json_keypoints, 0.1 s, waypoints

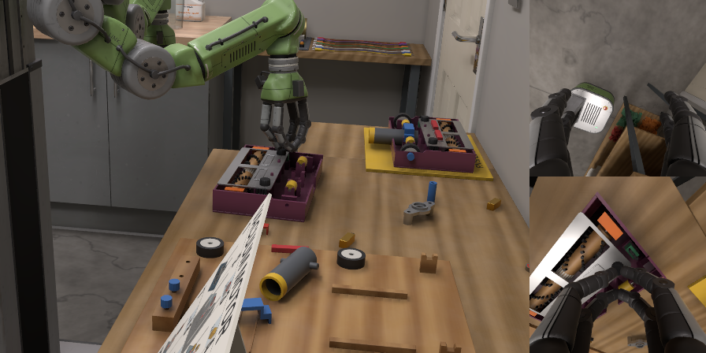R 471 82 72, 10 -9 -99, 71 70 1, 3, tips 17 -8 146, 18 12 147, -18 5 145, -18 -4 145. L 89 530 85, 0 0 -100, 92 39 0, 126, tips 18 74 147, 18 -74 147, -18 -74 147, -18 74 147. Base. Camera 557 -1329 524, -9 93 -35, 99 11 4
{"right": {"points": [459.1, 92.5, 191.3, 462.3, 73.5, 72.2, 479.0, 89.9, 72.4], "thumb": [16.7, -7.8, 146.4], "index": [18.4, 11.6, 146.6], "middle": [-18.4, 4.6, 145.0], "ring": [-18.4, -4.1, 145.2]}, "left": {"points": [89.0, 529.2, 204.7, 156.1, 558.3, 84.8, 21.8, 500.8, 84.7], "thumb": [18.4, 74.0, 146.6], "index": [18.4, -74.1, 146.5], "middle": [-18.4, -74.1, 146.5], "ring": [-18.4, 74.1, 146.5]}, "base": [0.0, 0.0, 0.000]}

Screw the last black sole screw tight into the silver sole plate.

{"right": {"points": [459.7, 92.2, 185.8, 464.3, 73.1, 67.0, 478.6, 87.1, 67.0], "thumb": [18.2, 27.7, 120.0], "index": [18.4, -37.6, 105.9], "middle": [-18.4, -38.8, 105.8], "ring": [-18.4, 39.3, 105.4]}, "left": {"points": [90.2, 528.1, 204.4, 157.4, 557.7, 84.7, 23.1, 500.3, 84.1]}}
